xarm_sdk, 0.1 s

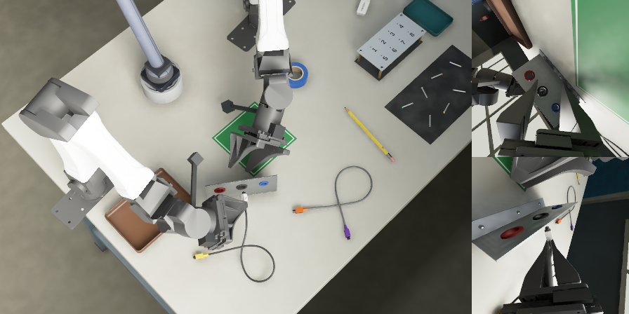R 364 -133 63, 53 63 -57, 40 40 82, 5. L 294 -58 43, 29 -83 -48, 51 56 -66, 45. Camera 760 -548 1482, -30 31 -90, 76 65 -3
right.set_servo_cartesian([363.6, -132.8, 62.7, 124.8, -2.5, 138.5])
right.set_gripper_position(60)
left.set_servo_cartesian([293.6, -57.6, 43.2, -126.2, 35.6, 176.1])
left.set_gripper_position(510)

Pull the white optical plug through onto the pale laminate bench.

right.set_servo_cartesian([361.0, -131.2, 61.4, 124.7, -0.8, 139.5])
right.set_gripper_position(0)
left.set_servo_cartesian([293.7, -57.5, 43.4, -126.2, 35.6, 176.2])
